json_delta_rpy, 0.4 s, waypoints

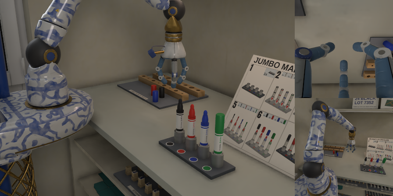R 452 -197 151, 0 1 -100, 53 85 1, 42, tips 0 -29 146, 25 14 146, -25 14 146. Base. Camera -291 -1138 522, 53 78 -34, 83 -56 -1

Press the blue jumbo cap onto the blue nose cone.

{"arm": {"position": {"x": 43.5, "y": 141.8, "z": -37.9}, "rotation": {"roll": 0.3, "pitch": 0.0, "yaw": 0.0}, "thumb": {"thumb_x": 0.0, "thumb_y": 0.6, "thumb_z": -0.1}, "index": {"index_x": -0.1, "index_y": 0.1, "index_z": 0.0}, "middle": {"middle_x": -0.2, "middle_y": 0.5, "middle_z": 0.0}}, "base": {"forward": 0.2, "left": -0.1, "turn_left": 0.0}}
